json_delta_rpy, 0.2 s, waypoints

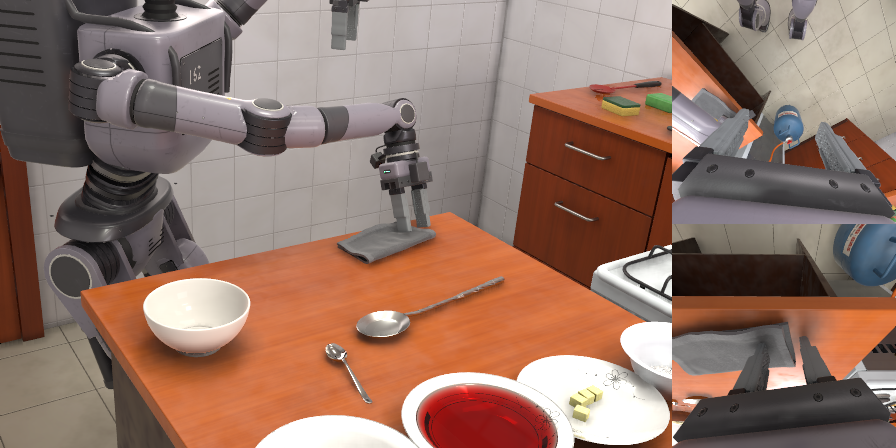R 599 -68 20, 29 -28 -92, 57 82 -7, 44. L 403 120 322, 0 0 -100, 0 100 0, 94. Camera 747 -1525 650, -19 90 -40, 97 22 5

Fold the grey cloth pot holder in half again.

{"right": {"position": {"x": -2.8, "y": -5.8, "z": -1.0}, "rotation": {"roll": -0.2, "pitch": 0.1, "yaw": -0.1}, "grip": 0.08}, "left": {"position": {"x": 0.2, "y": 0.0, "z": 0.0}}}
